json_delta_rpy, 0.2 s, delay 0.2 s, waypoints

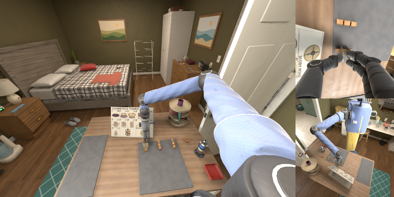R 646 -285 125, -19 6 -98, -93 30 20, 9, tips 0 -17 176, 15 15 178, -15 15 178. Head -26 34. Camera 124 -64 918, 75 -35 -56, -43 -90 -1

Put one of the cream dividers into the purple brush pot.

{"arm": {"position": {"x": 1.7, "y": 12.4, "z": -5.3}, "rotation": {"roll": 1.5, "pitch": 3.1, "yaw": -1.9}, "thumb": {"thumb_x": 0.0, "thumb_y": -0.2, "thumb_z": 0.1}, "middle": {"middle_x": 0.0, "middle_y": 0.8, "middle_z": -0.3}}}
